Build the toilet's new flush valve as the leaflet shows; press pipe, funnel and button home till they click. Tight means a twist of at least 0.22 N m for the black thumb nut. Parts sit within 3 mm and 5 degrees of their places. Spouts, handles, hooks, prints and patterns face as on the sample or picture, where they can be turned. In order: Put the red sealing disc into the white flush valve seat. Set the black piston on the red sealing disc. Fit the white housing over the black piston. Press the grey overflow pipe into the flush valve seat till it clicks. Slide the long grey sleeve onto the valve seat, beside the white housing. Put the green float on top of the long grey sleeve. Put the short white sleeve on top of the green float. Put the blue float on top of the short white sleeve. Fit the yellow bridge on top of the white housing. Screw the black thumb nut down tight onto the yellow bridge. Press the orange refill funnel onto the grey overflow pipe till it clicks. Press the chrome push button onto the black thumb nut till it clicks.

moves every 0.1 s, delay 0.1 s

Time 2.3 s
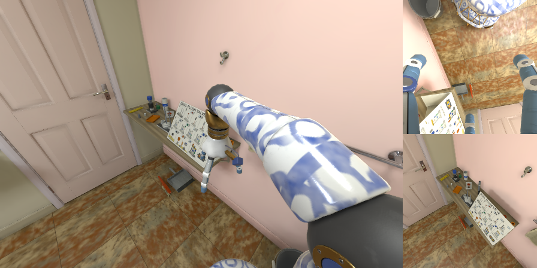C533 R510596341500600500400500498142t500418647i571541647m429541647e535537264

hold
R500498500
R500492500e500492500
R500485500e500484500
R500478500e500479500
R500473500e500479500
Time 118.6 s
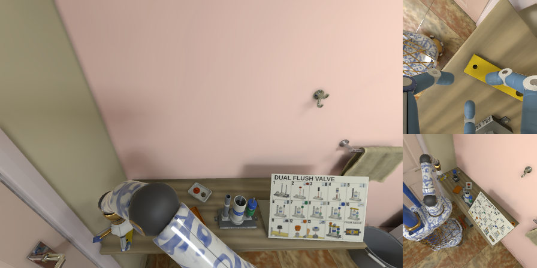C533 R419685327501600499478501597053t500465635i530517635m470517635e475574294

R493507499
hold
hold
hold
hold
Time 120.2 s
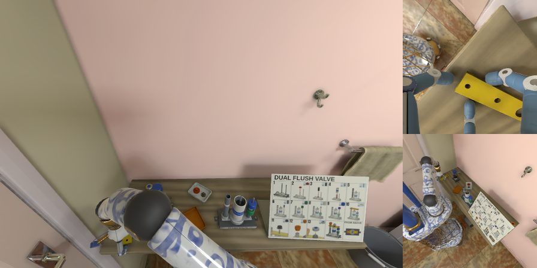C533 R415692326500600500477500597053t500465635i530517635m470517635e471580295

R500505500
R500500500
hold
hold
hold
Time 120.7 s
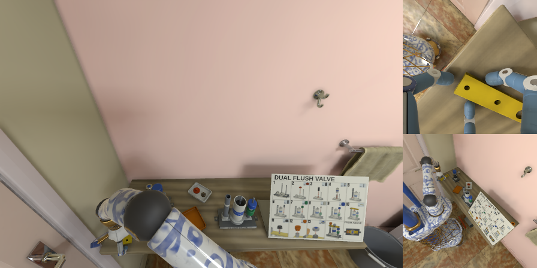C533 R415693326500600500477500597053t500466635i530517635m470517635e471580295

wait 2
Rt500504498i497498498m503498498
Rt500505498i495497498m505497498
hold
Rt500502499i497498499m503498499
Ri499500499m501500499
hold
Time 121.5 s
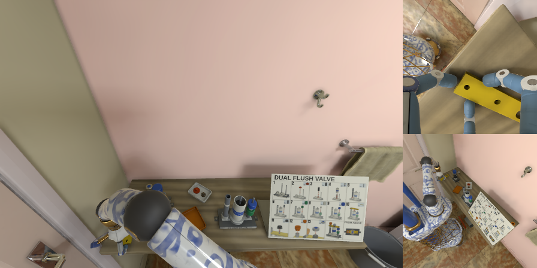C533 R415693326500600500477500597044t500470633i526515633m474515633e471580295

Rt500501500
Rt500503500
Rt500506500
hold
Rt500504500
Rt500498500
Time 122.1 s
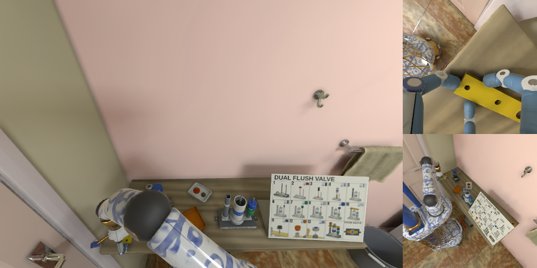C533 R415693326500600500477500597041t500476633i526515633m474515633e471580295

Rt500500498i496498498m504498498
Rt500502498i493496497m507496497
Rt500504497i492495496m508495496
Rt500504498i491496496m509496496
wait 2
R501497500t500503499
R500494500
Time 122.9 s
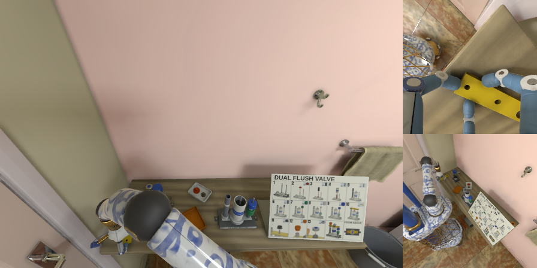C533 R415693326500600500477500597038t500477631i526513632m474513632e471580295

R500491500
R500489500
R504484501
R509480501500499500500
R521475503500496500500
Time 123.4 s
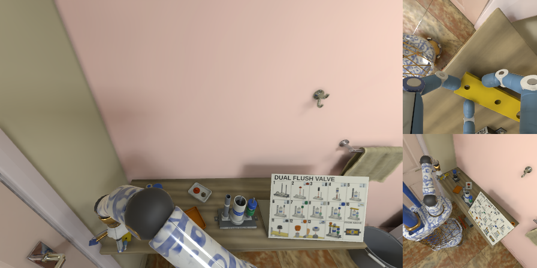C533 R416687327500600500477500597038t500477631i526513632m474513632e473577294

R534472505500492500500
R544473507500485500500
R549476508500479499500m509498496
R551479509500475499500i490498496
R552480509499472499500
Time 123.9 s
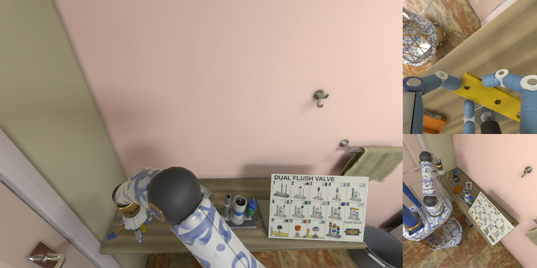C533 R436674330499600500453499588038t500477631i526513632m474513632e487562295

R553482508499471499500
R553482509500470499500m510497496
R552482509500470499500
R552481509500469499500
R552480509500470499500
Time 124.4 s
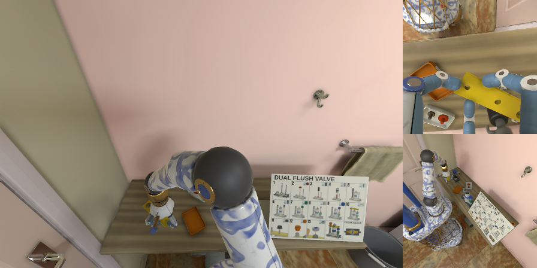C533 R463664334499600500415499553038t500477631i526514632m474514632e508549295

R551479509500471499500
R550478510499473499500
R550476510499475499500m510498495
R550475510500480499500
R550475509500486499500
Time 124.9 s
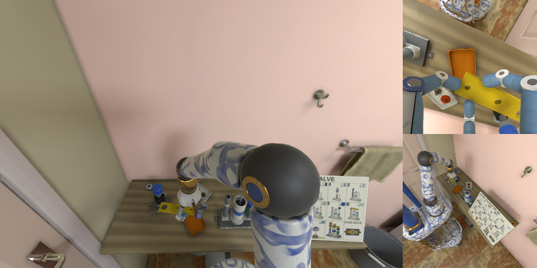C533 R489653339499600500400499506038t500477631i526514632m474514632e525542287

R550477509500493499500
R551478510
R552481509
R553485509
R554490509
